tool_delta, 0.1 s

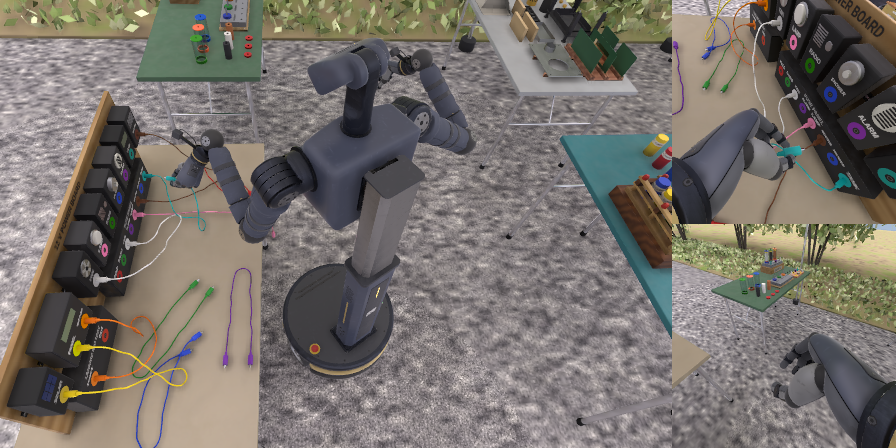R 199 941 1292, -51 85 -14, -28 0 96, 13, tips 15 27 124, 16 67 126, 6 43 74, -10 40 66, -22 39 60. L -495 1074 900, -67 67 33, 13 -33 94, 4, tips 15 -33 124, 16 -58 126, 7 -45 63, -10 -43 56, -22 -42 50. Base. Camera 2057, 5 82 56, 100 -6 0

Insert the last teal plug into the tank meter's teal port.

R500500500500500500499t500500500i500500499m500500500r500500500l500500500 L517533521508506487496t501492498i501508498m500500500r500501501l500500500 B500500500
